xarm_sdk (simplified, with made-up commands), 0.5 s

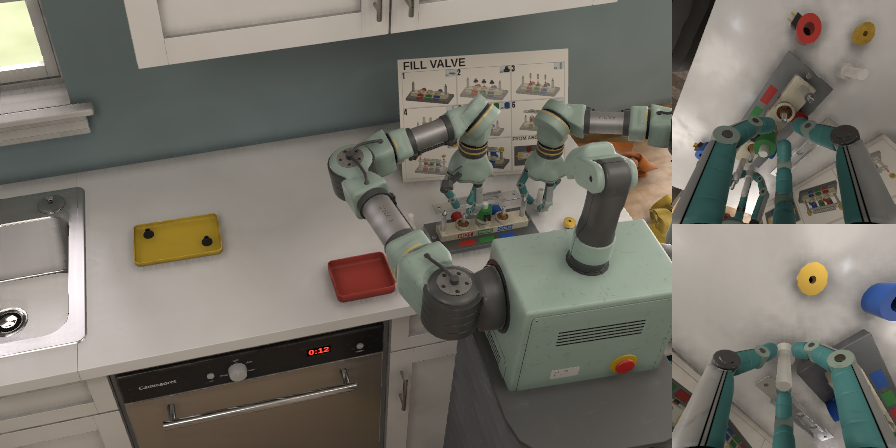R 522 -154 27, 0 0 -100, -45 89 0, 19, tips 0 -17 146, 16 9 146, -16 9 145. L 463 51 106, 0 0 -100, 33 94 0, 23, tips 0 20 147, 17 -10 147, -17 -10 147. Base. Camera -803 542 1312, 72 -11 -69, -17 -99 -2
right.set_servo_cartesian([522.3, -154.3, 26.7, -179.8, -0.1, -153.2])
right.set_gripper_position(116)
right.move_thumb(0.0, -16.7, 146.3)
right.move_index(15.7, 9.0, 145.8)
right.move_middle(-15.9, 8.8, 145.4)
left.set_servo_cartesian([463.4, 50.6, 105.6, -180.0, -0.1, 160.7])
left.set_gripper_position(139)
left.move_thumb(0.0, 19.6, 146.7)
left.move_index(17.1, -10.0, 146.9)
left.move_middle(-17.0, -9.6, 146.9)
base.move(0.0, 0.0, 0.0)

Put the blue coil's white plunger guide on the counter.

right.set_servo_cartesian([522.8, -153.6, 17.8, -179.9, 0.0, -153.3])
right.set_gripper_position(27)
right.move_thumb(0.0, -7.2, 142.0)
right.move_index(5.8, 2.9, 140.9)
right.move_middle(-7.0, 2.8, 140.8)
left.set_servo_cartesian([463.9, 50.8, 77.1, -180.0, 0.0, 160.8])
left.set_gripper_position(19)
left.move_thumb(0.0, 10.9, 143.4)
left.move_index(6.0, -3.4, 142.1)
left.move_middle(-5.9, -3.5, 142.1)
base.move(0.1, 0.0, 0.0)
